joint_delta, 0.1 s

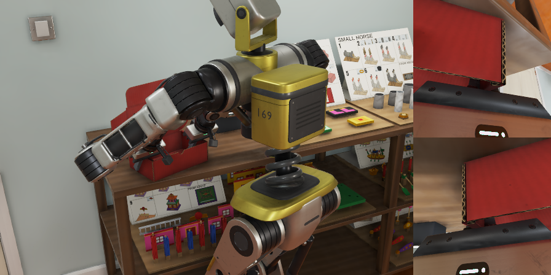R joints 44 34 -74 110 19 -81 74, 457 -108 24, 55 -2 -84, 3 100 0, 9. L joints 45 35 -75 109 19 -78 72, 468 112 27, 57 -1 -82, 2 100 0, 10. Torso joints 393. Base. Camera -781 866 718, 71 -59 -38, -66 -75 -4

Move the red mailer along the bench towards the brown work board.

R496501494500476509506491 L485495491477481523505499 T499 B500500500
